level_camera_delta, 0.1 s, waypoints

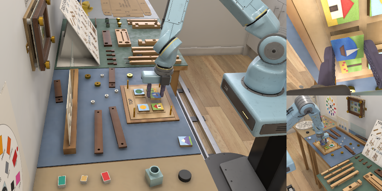R 100 600 900, -4 100 -5, -99 -5 -16, 39. Base. Camera 640, 3 56 83, 100 -6 0

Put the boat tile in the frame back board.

R499510500500501499494 B500500500
